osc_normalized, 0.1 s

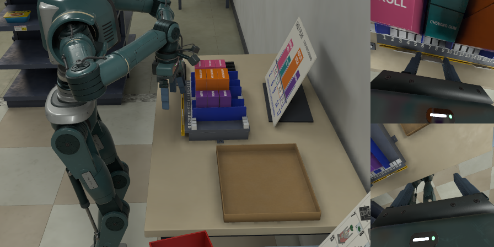R 316 -327 1102, 0 0 -100, -26 -97 0, 102. L 384 58 940, 21 -2 -98, -9 -100 0, 54. Base. Camera 261 -1657 1797, 6 86 -51, 100 -9 -3

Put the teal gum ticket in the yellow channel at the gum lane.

[0.000, 0.000, 0.000, 0.000, 0.000, 0.000, -0.85, 0.000, -0.001, -0.019, 0.004, 0.005, 0.000, 0.08, 0.000, 0.000, 0.000]
